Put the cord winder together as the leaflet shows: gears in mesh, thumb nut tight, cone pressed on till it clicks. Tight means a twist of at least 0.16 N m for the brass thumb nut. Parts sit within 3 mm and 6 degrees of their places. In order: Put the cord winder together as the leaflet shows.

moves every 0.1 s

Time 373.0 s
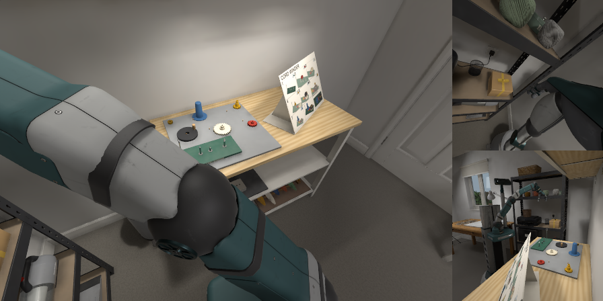C546 R383554297500600499403500526096t515488623i523605624m506606625e487547275

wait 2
Ri501500500
Ri502500500m501500500
Rm502500500
Rm502500500
hold
Ri501500500
hold
Rt500501500i500499500m500499500
R507502505500501500500t500511501i500486501m500488500
R518506512500503500500t500513501
R530509520500505500500t500507501i500494500m500488500
R539513526500507500500t500505500i500498500m500495500
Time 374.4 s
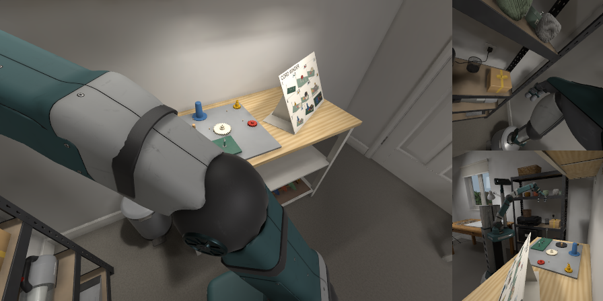C546 R388556300500600499404500529080t515499624i524592625m506596625e497541274

R543516530500508500500t500506500i500497500m500498500
R545516531500509500500t500518501i500490501m500494500
R545516532500509500500t500507501i500496501m500496500
R545516532500509499500t500496500i500502500m500501500
R545516532500509499500t500491499i500505499m500503500
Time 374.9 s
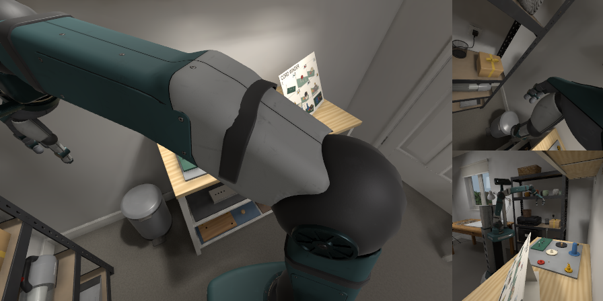C546 R411565315499600499410500543062t515511625i524587626m506588625e519533270

R545516532501510500500
R546516533501511500500
R546515533500511499500
R545516534500512499500
R545516534500512499500
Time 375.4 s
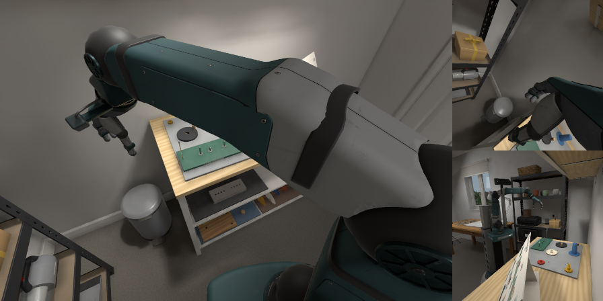C546 R437574332499600499421500562074t515503624i524591625m506591625e532531264

R546516533500512499500
R546516533501512499500
R546516534501513499500
R547516534500513499500
R547516534500513499500
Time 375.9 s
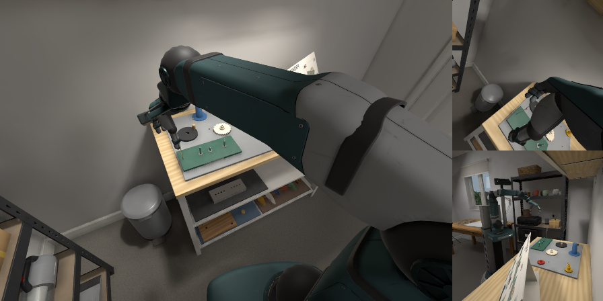C546 R460583348499600499438500578074t515503624i524591625m506591625e537531260

R547516533501513499500
R547516534501514500500
R547515533500514500500
R548516533500513499500
R548516534501513499500
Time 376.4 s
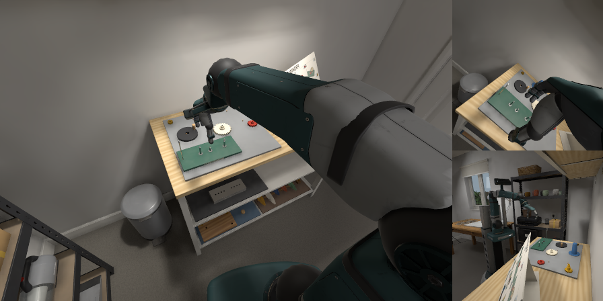C546 R483592364499600499459500591074t515503624i524591625m506591625e536531260

R548516534500513499500
R548516533500512499500
R548516533501512499500
R548516532501512499500
R548516533501512499500
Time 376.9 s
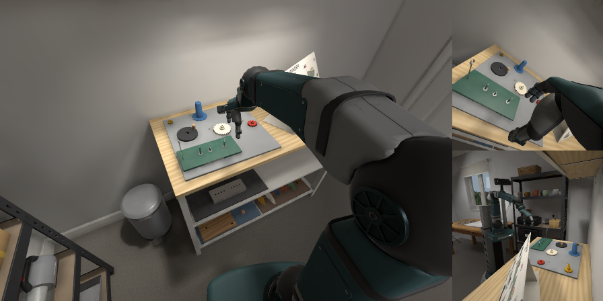C546 R507601380499600500481500598074t515503624i524591625m506591625e534531268

R548517533500511499500
R547516532500510499500
R547516532501510499500
R543514529501509500500
R536512524500507500500
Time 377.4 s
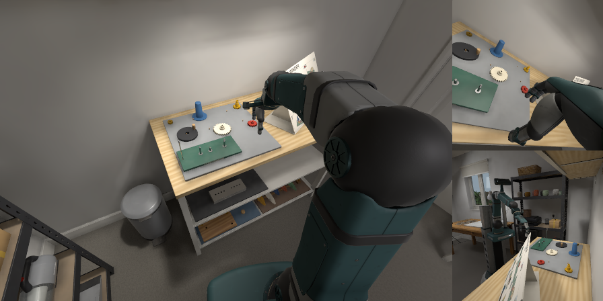C546 R530609395500600499499501600074t515503624i524591625m506591625e535533281

R525508516501505499500
hold
R504500501
R501500500500500500500
hold
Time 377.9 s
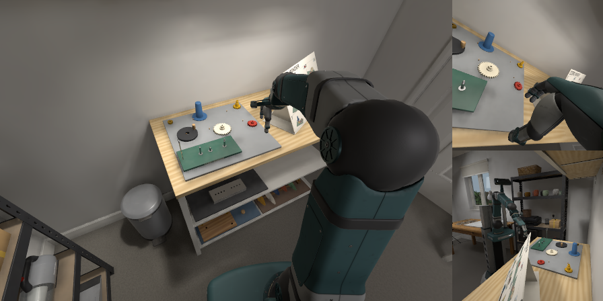C546 R536611399500600500504500600074t515503624i524591625m506591625e536534285

B505500500
B517500500
B532500500
R500502503 B545500500
B553500500
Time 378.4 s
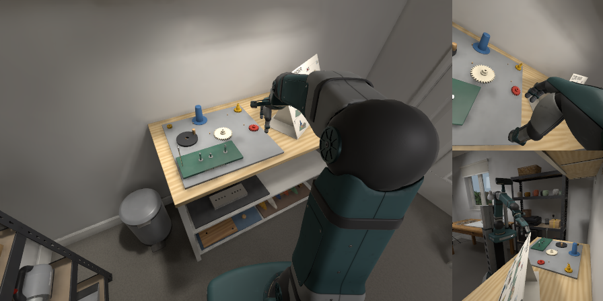C546 R536611399500600500504500600074t515503624i524591625m506591625e536534288

B556500500
B553500500
B544500500
B531500501
B515500501
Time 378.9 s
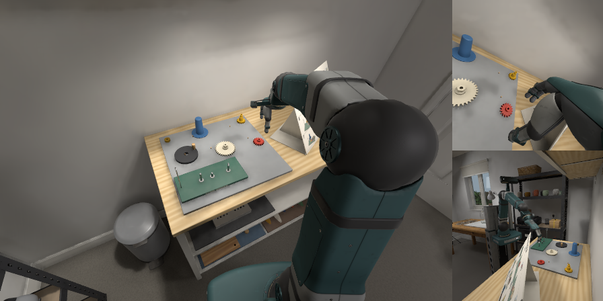C546 R536612399500600500504500600074t515503624i524591625m506591625e536534286

hold
hold
hold
hold
R500507504
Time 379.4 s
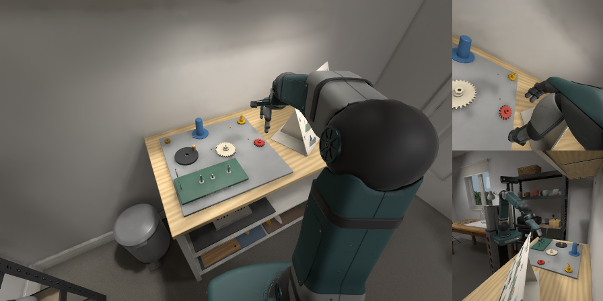C546 R536611399500600500504500600074t515503624i524591625m506591625e536534285

R501515509
R501524515
R501530519
R501533520
R501533519
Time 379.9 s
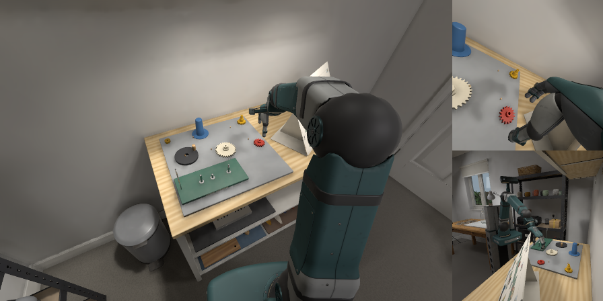C546 R537624407500600500504500600074t515502624i524591625m506591625e536538297

R501528514
R500522509
R500515504
R500509502
R501504501
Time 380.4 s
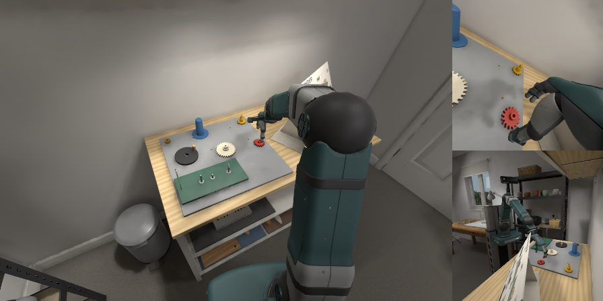C546 R537635412500600500504500600074t515502624i524591625m506591625e537542304

hold
R500501500
hold
hold
hold
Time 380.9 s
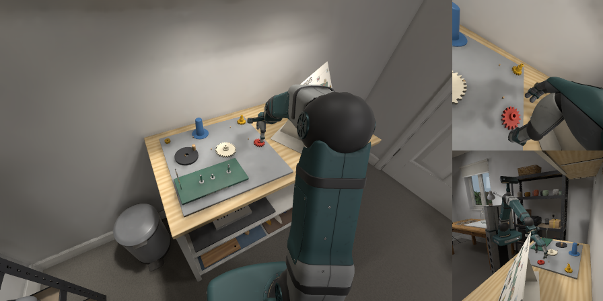C546 R537636412500600500504500600074t515502624i524591625m506591625e537542305

R500506500t500505500i500494500m500495500
R500514500
R500521500t500505500i500495500m500495500
R500523500t500506500i500497500
R500519500t501517499i500492500m500492499
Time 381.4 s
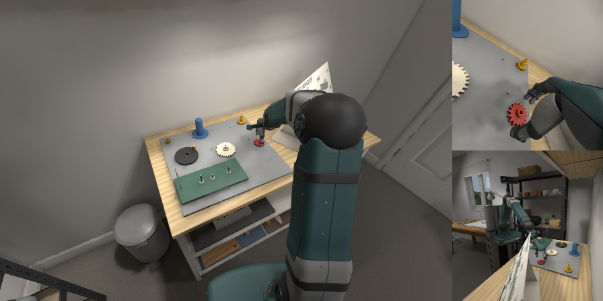C546 R537644412500600500504500600060t515510624i524584625m506585625e537544308

R500515500t500501500i500500501m500499500
R500510500t500496500i500502500
R500506500t499492500
R500503500
hold
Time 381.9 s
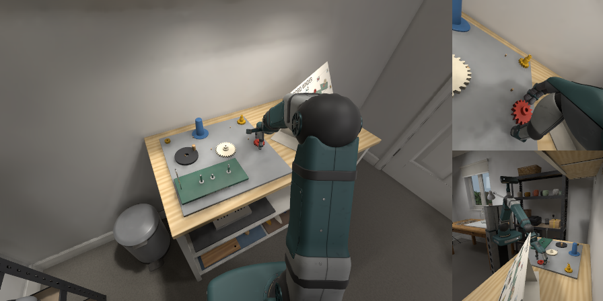C546 R537648412500600500504500600060t515509624i524585625m506584625e537546310

R500501500
hold
R500500500
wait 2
R500501500
R500502501t500506500i500495500m500495500
hold
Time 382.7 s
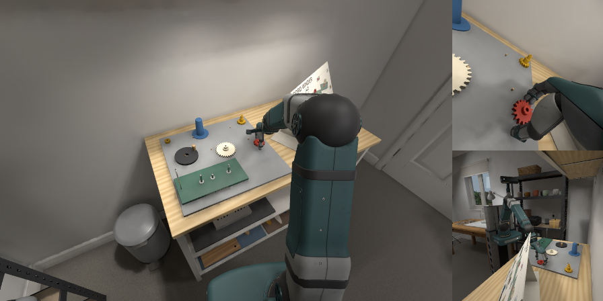C546 R537649412500600500504500600060t515509624i524585625m506584625e537546311

Rt500506500i500495500m500495500
Rt500504500i500495500m500495500
Rt500504500i500495500m500495500
Rt500499500i501500500m500499500
Rt500505500i500499500m500498499
Rt501511499i499496500m500496499
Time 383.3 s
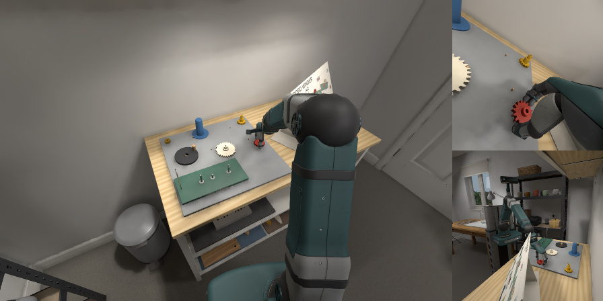C546 R537649413500600500504500600049t515514624i524579625m506578625e537546311

Rt501516498i499493499m500494498
Rt501514498
R500497500t501515498i499491499m500492499
R498489498m500492499
R495480494500499500500t500514498m500492499
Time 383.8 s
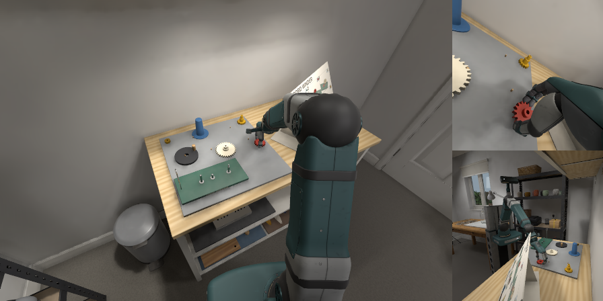C546 R537648412500600500504500600043t516518624i524576625m506576625e537545310

R484473484500497500500i500492499m500492498
R474471474500494500500
R467475467500493500500t501515497m500492498
R464481464500492500500
R462486462499491500500
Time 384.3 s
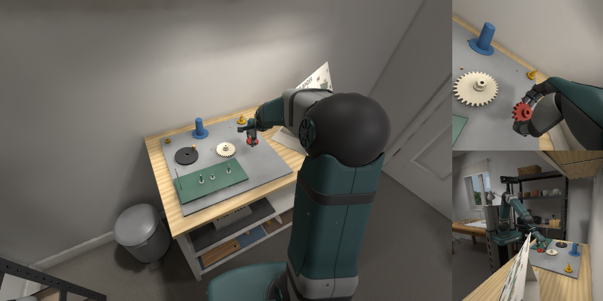C546 R523634399500600501494499600042t515518624i524575625m506575625e533537294

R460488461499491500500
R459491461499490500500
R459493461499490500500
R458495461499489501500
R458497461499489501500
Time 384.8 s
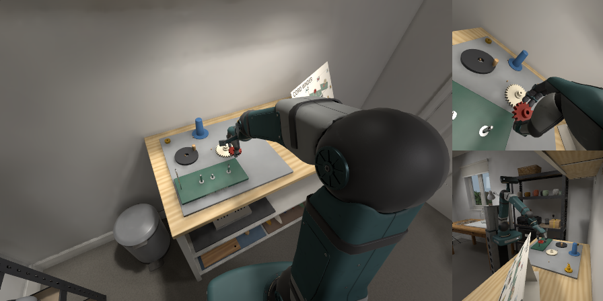C546 R503629379500600501475500597042t515518624i524575625m506575625e531532278

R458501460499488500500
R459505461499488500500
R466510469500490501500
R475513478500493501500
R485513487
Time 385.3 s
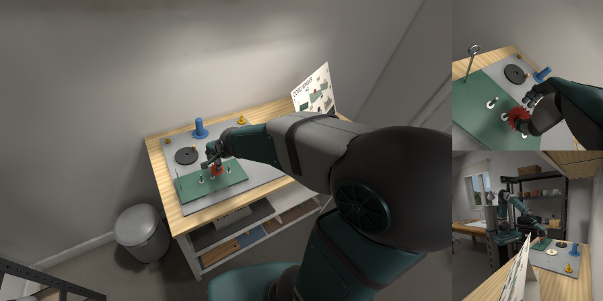C546 R486633362500600501458499591028t516528623i524570625m506570624e531531271

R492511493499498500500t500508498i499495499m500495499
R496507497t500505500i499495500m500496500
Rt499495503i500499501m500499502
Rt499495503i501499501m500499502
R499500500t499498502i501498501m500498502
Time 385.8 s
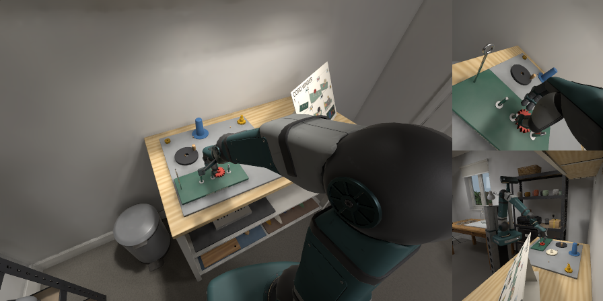C546 R484636361500600500456500590019t516532623i523566625m506566624e531531272

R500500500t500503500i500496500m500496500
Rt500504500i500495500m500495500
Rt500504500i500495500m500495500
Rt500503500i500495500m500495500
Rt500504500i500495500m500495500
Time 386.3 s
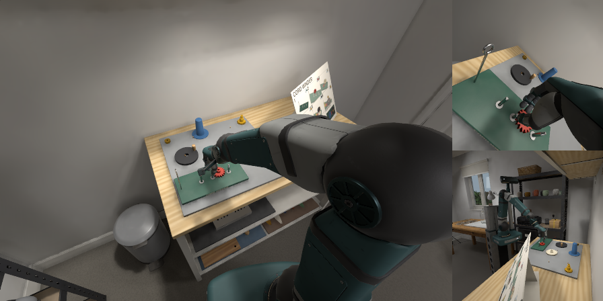C546 R484636360500600500456500590009t515535624i524559625m506559625e531531272

Rt500504500i500495500m500495500
Rt500504500i500495500m500495500
Rt500498500i501500500m500502500
R501494500t500483500i500517500m500518500
R501487501t500481500i500516500m500520500
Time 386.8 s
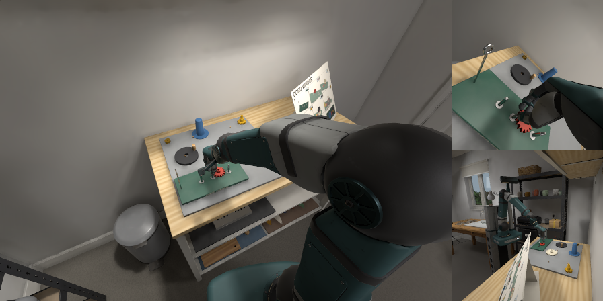C546 R484635360500600500456500590010t516534624i524558626m506560626e531531271

R505481505500502500500i499516500
R509478509500503500500
R512485510500504500500
R512497510500504500500
R508505508500503500500
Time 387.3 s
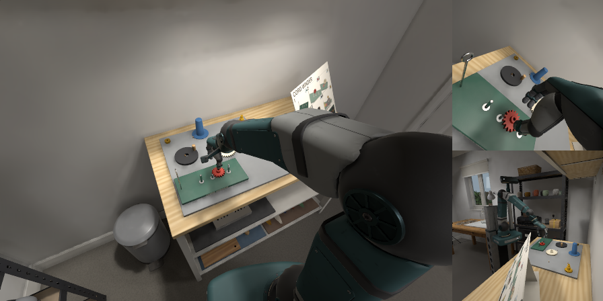C546 R488628364500600500461500592040t515519624i524574626m506574626e532531269

R504506504
R502504501
hold
hold
hold
hold
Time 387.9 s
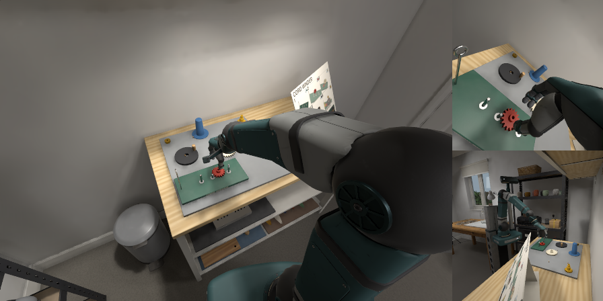C546 R489630365500600500462500593040t515519624i524574626m506574626e532531270

R501508500t500505500i500494500m500495500
R501515501
R500520501t500505500i500494500m500495500
R500522501t500501500i500498500m500499500
R501519500t500505499i500496499m500497499
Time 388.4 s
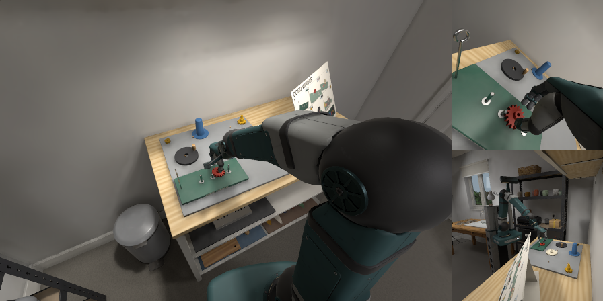C546 R489637366500600500462500593029t516524624i524568626m506569626e530532275

R501515500t500502499i500498499m500498499
R500510500t500506499i500496499m500496499
R500507500t499500500i500501500m500499500
Rt500505500i500498500m500498500
R500501500t500498501i500503501m500502501
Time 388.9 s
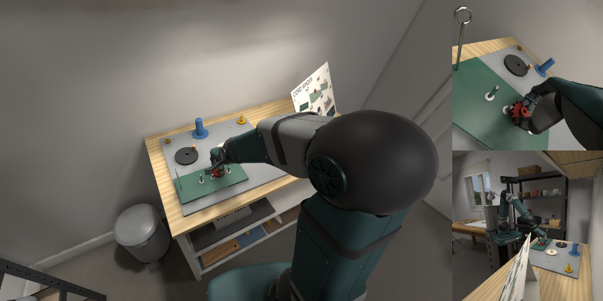C546 R489642366500600500462500593022t515529623i524565625m506566625e529533278

hold
hold
Rt500497500
hold
Rt500504500i501495500m500495500
Rt500504500
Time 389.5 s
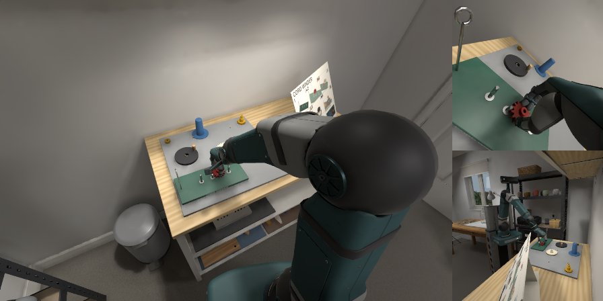C546 R489642366500600500462500593024t515527624i524566626m506566626e529533278

Ri500494500m500495500
Rt500504500i500494500m500495500
Ri500494500m500495500
Rt500501501i500494500m500494500
Rt500502499i499498499m500498499
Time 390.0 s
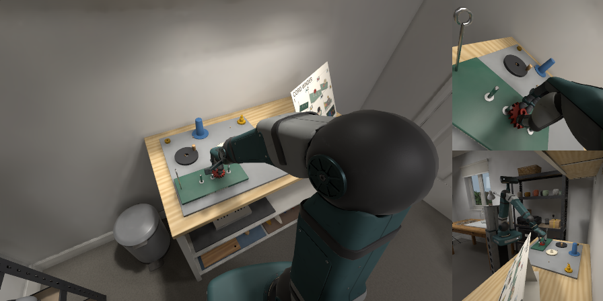C546 R489642366500600500462500593012t515531625i525557626m506558626e529533278

Rt500506498i499497498m500498498
Rt501508497
R501500500t501510497i499495498m500496498
R501497500t501510498m500495499
R500492500t501510498i499494499m500494498
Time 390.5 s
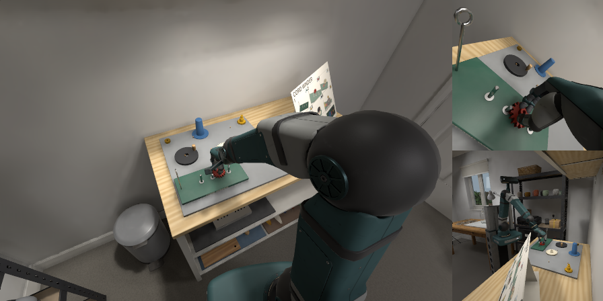C546 R490642366500600500462500593009t515533624i524557625m507558625e529532278

R499485499
R495477495500499500500
R492473491500497500500
R489482488500496500500
R488494488500496500500
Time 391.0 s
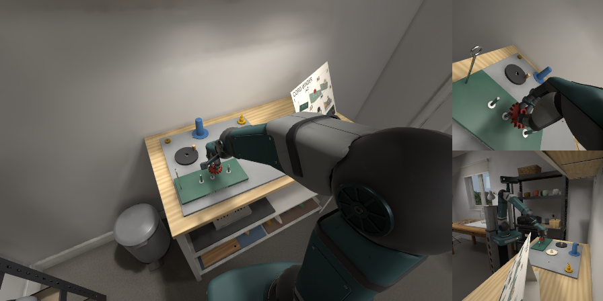C546 R486632362500600500459500591009t515533624i525556626m507558625e532531270

R491502491
R495505495
R498504498
R499503500500500500500
hold
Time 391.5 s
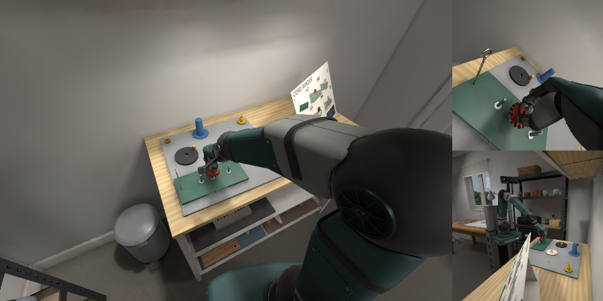C546 R484634360500600500457500590009t515533624i525556626m507558625e532531270

hold
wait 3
R499504500502499501500
R499508500504499501500
R500508500503499501500
R500506500
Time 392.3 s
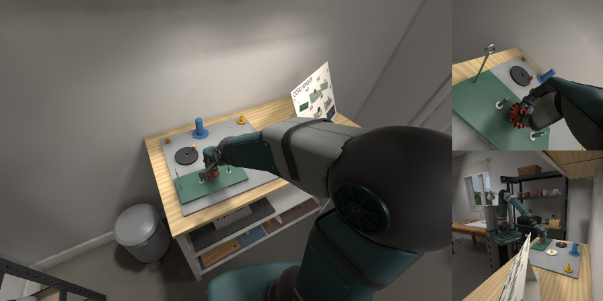C546 R484636360499600503456496590009t515533624i525556626m507558625e531531271

R500504499
R501503499
R501502500
R501501502
R500502502
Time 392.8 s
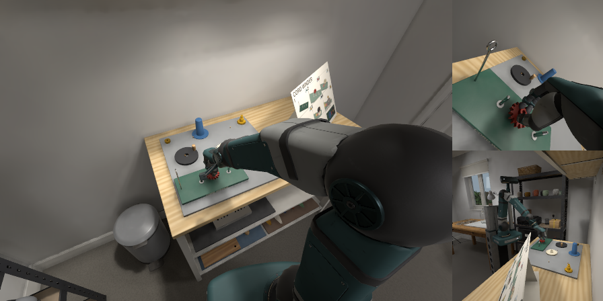C546 R484637360499600504456496590009t515533624i525556626m507558625e531531272

R499502501
R498501500
R499500499
R500501499
R501502500
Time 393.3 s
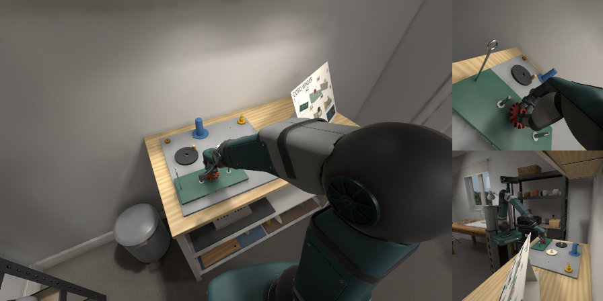C546 R483638360498600504456496590009t515533624i525556626m507558625e530532272

hold
hold
hold
R501505500
R502510500
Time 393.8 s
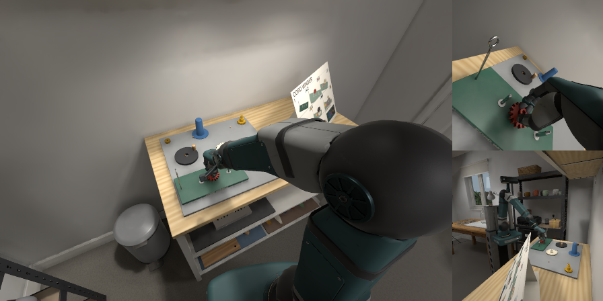C546 R484640360499600504456496590009t516533624i525556626m507558625e530532273

R502509500
R502506500
hold
R501502500
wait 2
Rt500508498i498495498m499496499
Rt500503499i499498499m500499499
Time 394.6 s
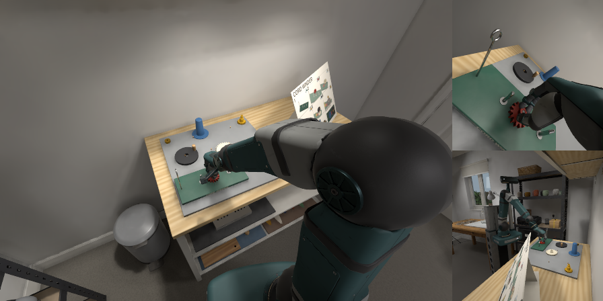C546 R484642360499600504456496590009t516534624i525557626m507558625e529532275

Rt500499500i500501500m500501500
Rt500496500i500503500m500503500
Rt500495500i500505500m500505500
Rt499491500i500511499m500508499
Rt499491500i500511499m500506500
Rt499492500i499505499
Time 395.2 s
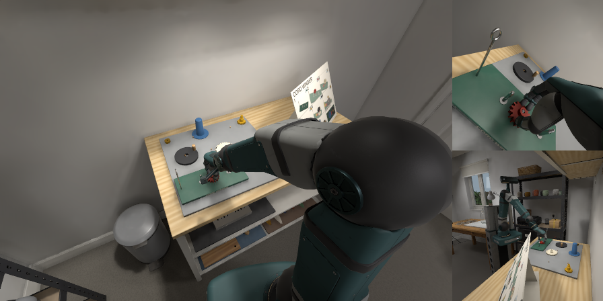C546 R484642360499600504456496590023t516527624i525565625m507565625e529532275

R501498500500500500500t499489500i499505500m500506500
R501489503500501500500t499490500i499506500m500508500
R502479508500502500500t500497500
R506473522499504500500t500501500i500503500
R511473536499506500500t501503500
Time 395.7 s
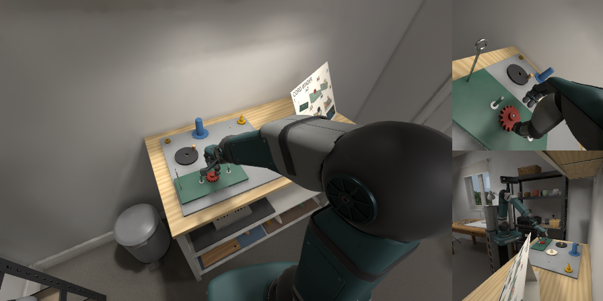C546 R485635365499600504459496591043t515517624i523575625m507575625e530532273

R515480547498508499500
R517488552498508499500
R517495554499508500500
R517498552500507500500
R515501544500505500500
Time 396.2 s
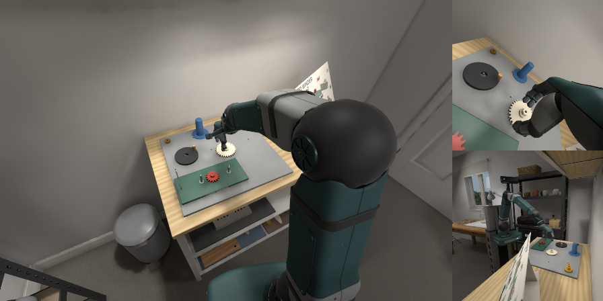C546 R493628391500600500472500596041t515519624i524575625m507575625e527535289

R512504533500504500500
R508505520
R505505511501501500500
R503504505
hold
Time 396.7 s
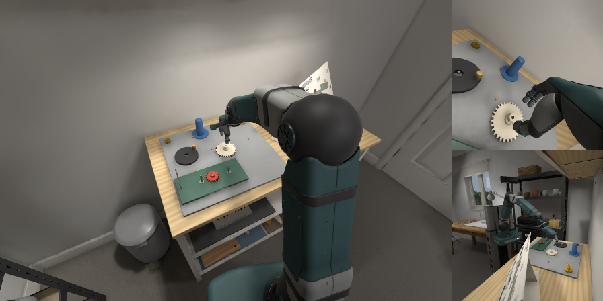C546 R497631401500600500476500597041t515519624i524575625m507575625e527539297

R501501500500500500500
hold
hold
hold
R500507500t500504500i500496500m500495500
R500515500
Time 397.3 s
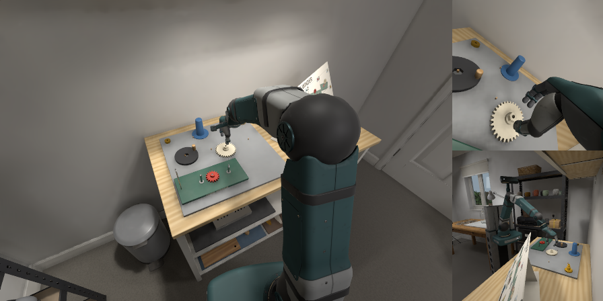C546 R497633401500600500476500597037t516520624i524573625m507572625e526539298

R500521500t500504500i500496500m500495500
R500522500t500503500i500496500m500497500
R500520500t500499500i500501500m500499500
R500516500t500503500i500499500m500498499
R500510499t499502500i500499500m500499500
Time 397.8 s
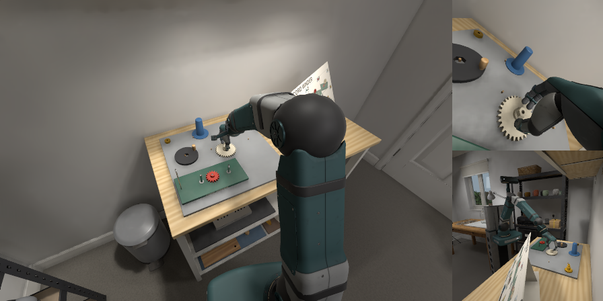C546 R497643401500600500476500597031t516524624i524570625m507568625e525541302

R500506499t500503500m500498500
R500503500t500507498i500496499m500496499
Rt500502500i500499500m500499500
Rt500499501m500502501
Rm500503501
hold
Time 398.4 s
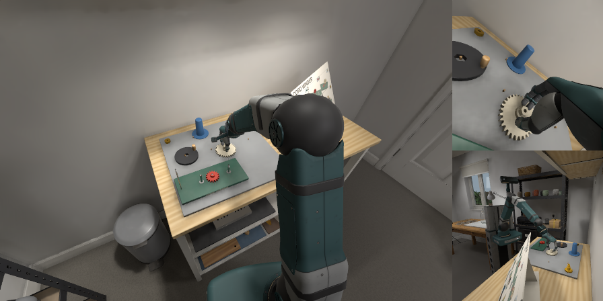C546 R497644401500600500476500597026t515526624i524568625m507567625e525542303

hold
R501501501
Rt500506500i500496501m500494500
hold
R500500500t500506500i500495500m500494500
Rt500505499i500493499m500499499
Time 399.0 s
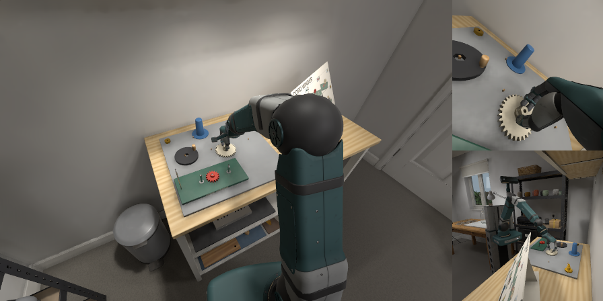C546 R497644401500600500476500597019t515530625i524565626m507564626e525542303

Rt500505499i500493499
Rt500500499i500497500
Rt500504499i499498499m500497499
Rt501509498i499496499m500495499
Rt501509498i499496498
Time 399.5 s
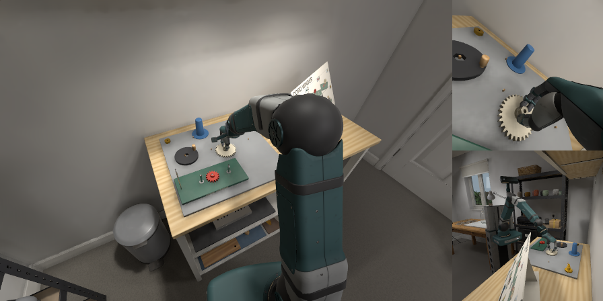C546 R497645401500600500476500597014t515533624i524561626m507562625e525542303

R500499500
R500497500m500496499
R500489499
R501479497
R501469488
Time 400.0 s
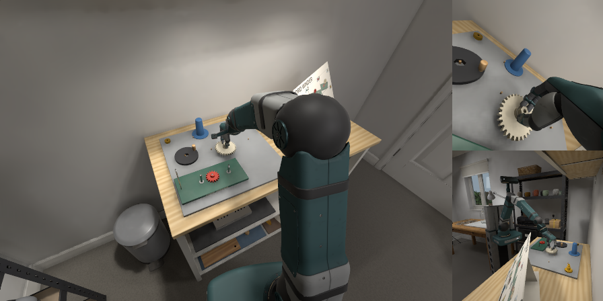C546 R497638400500600500476500597013t515533624i524561625m507561625e526541301

R502463478500499500500
R503467466t501509497i499495498m499496498
R504476458499498500500t501511497i499494499
R504485453499498500500m499495498
R504491452499498500500i499494498
